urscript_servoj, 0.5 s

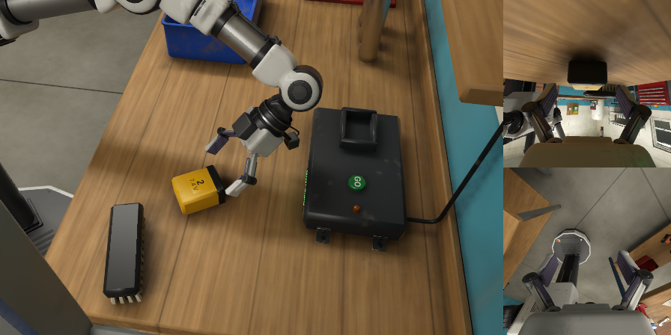R joints 157 0 75 0 -82 0, 564 -247 298, 0 0 -100, 0 -100 0, 96. L joints 122 38 54 13 -94 45, 567 463 54, -16 -69 -71, 97 -23 0, 95. Torso joints 565. Camera 1017 198 726, -50 37 -78, 59 81 1
servoj([2.7381, 0.0018, 1.3015, -0.0014, -1.4346, -0.0005]) # right
rq_move(0) # right
servoj([2.1259, 0.6716, 0.9439, 0.2254, -1.6367, 0.7900]) # left
rq_move(2) # left
set_torso([0.565])

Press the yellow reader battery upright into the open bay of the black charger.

servoj([2.1519, 0.6581, 1.1241, 0.2224, -1.4734, 0.7760]) # left
rq_move(0) # left
